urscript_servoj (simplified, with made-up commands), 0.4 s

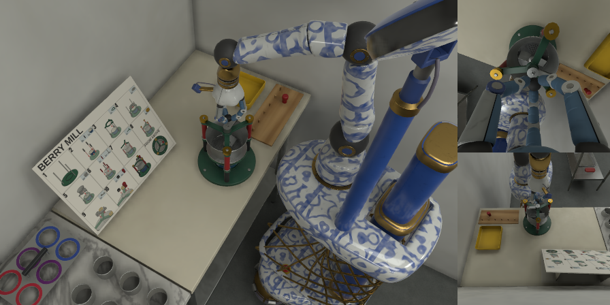R joints -25 3 2 111 -1 66 111, 384 164 242, 0 -1 -100, 10 -99 1, 16, tips 0 -15 146, 15 8 146, -14 8 146. Torso joints 558. Base. Camera -158 788 1222, 38 -44 -82, -75 -66 1
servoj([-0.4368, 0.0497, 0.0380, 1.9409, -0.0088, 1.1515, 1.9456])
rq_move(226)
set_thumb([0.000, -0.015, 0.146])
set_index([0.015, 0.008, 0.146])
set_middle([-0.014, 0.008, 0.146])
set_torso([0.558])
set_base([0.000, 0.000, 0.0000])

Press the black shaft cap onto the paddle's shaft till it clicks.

servoj([-0.4376, 0.0532, 0.0393, 1.9456, -0.0053, 1.1400, 1.9458])
rq_move(252)
set_thumb([0.000, -0.003, 0.140])
set_index([-0.003, -0.002, 0.136])
set_middle([0.003, -0.002, 0.136])
set_base([0.000, 0.000, -0.0001])
